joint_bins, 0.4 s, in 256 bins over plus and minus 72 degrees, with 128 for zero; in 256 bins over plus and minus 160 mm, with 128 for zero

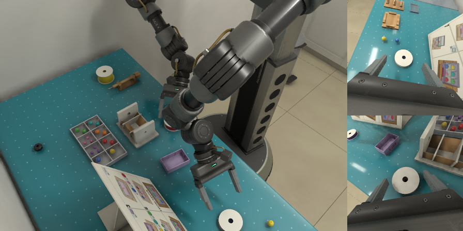R joints 43 11 -123 87 25 -45 -115, 389 63 813, 52 53 -67, 70 -71 -1, 93. L joints 73 12 -148 78 -75 -18 82, 438 431 868, 0 75 -67, 100 0 0, 94. Torso joints 916. Base. Camera 752 677 1692, -32 -55 -77, -86 51 0

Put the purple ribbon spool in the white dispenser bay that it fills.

126 127 128 123 128 131 129 216 128 128 128 128 128 128 128 218 128 128 128 128
